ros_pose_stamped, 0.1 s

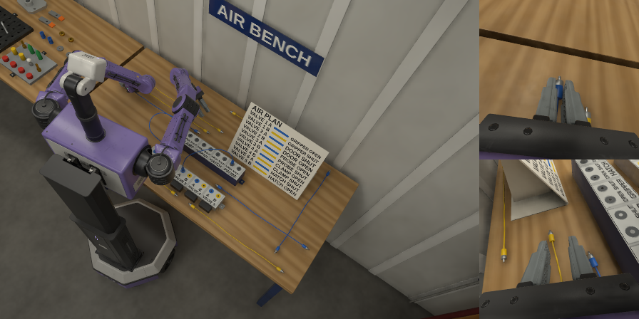R 552 -178 112, -22 -78 -58, -96 28 -2, 30. L 554 301 38, 12 81 -57, 99 -15 0, 13. Base. Camera -434 -659 1657, 47 12 -87, 43 -90 11
right_pose: {position: {x: 0.5519, y: -0.1783, z: 0.1122}, orientation: {x: 0.529, y: -0.715, z: 0.281, w: 0.361}}
right_gripper: {position: 0.0297}
left_pose: {position: {x: 0.5536, y: 0.3009, z: 0.0382}, orientation: {x: -0.671, y: -0.579, z: -0.350, w: 0.303}}
left_gripper: {position: 0.0127}
base: {forward: 0.0000, left: 0.0000, turn_left: 0.000}

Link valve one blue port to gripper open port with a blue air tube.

right_pose: {position: {x: 0.5355, y: -0.1577, z: 0.1111}, orientation: {x: 0.529, y: -0.715, z: 0.281, w: 0.361}}
left_pose: {position: {x: 0.5578, y: 0.3245, z: 0.0390}, orientation: {x: -0.668, y: -0.583, z: -0.348, w: 0.304}}
left_gripper: {position: 0.0000}
